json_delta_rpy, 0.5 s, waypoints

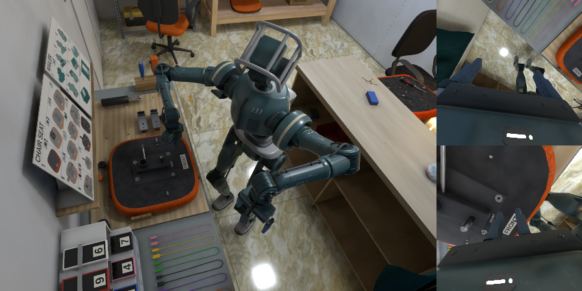R 378 -206 153, 2 1 -100, -96 -26 -2, 26. L 449 366 385, 0 0 -100, 0 -100 0, 110. Base. Camera 850 553 1277, -45 -43 -78, -75 66 7

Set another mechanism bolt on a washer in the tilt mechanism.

{"right": {"position": {"x": -119.2, "y": -147.9, "z": -34.0}, "rotation": {"roll": -0.7, "pitch": 0.8, "yaw": -6.7}}, "left": {"position": {"x": -0.1, "y": 0.0, "z": 0.1}, "rotation": {"roll": 0.1, "pitch": 0.0, "yaw": 0.0}}, "base": {"forward": 0.0, "left": 0.1, "turn_left": 0.0}}
